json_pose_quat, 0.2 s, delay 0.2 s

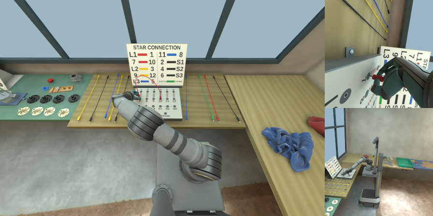R 495 315 61, 27 -64 -72, 92 38 0, 2, tips 14 28 90, 16 46 92, 5 38 52. Base. Head 0 57. Camera 9 159 664, 54 0 -84, 0 -100 0
{"arm": {"position": [0.495, 0.315, 0.061], "rotation": [0.312, 0.516, 0.770, -0.208], "gripper": 0.002, "thumb": [0.014, 0.028, 0.090], "index": [0.016, 0.046, 0.092], "middle": [0.005, 0.038, 0.052]}, "base": [0.000, 0.000, 0.000], "head": [-0.002, 0.999]}

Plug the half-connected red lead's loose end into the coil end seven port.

{"arm": {"position": [0.492, 0.315, 0.057], "rotation": [0.311, 0.515, 0.771, -0.208], "gripper": 0.000, "thumb": [0.017, 0.040, 0.084], "index": [0.018, 0.034, 0.083], "middle": [0.005, 0.038, 0.053]}, "head": [-0.003, 0.999]}
